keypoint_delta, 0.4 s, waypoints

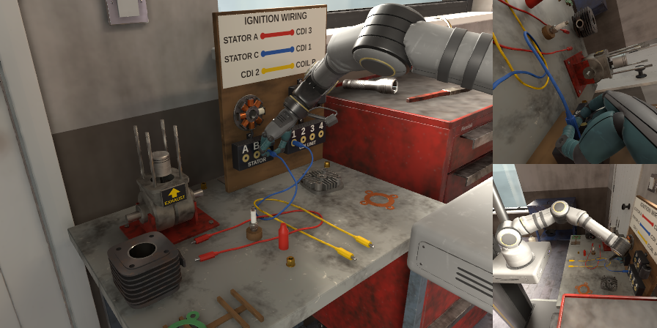R 40 354 888, -24 92 32, -80 0 -61, 0, tips 22 33 88, 16 50 92, 6 38 53. Base. Camera 440, -2 39 92, 100 5 0

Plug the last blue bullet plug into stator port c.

R500499497501500502501500502t497519486i505477483m500500500 B500500500
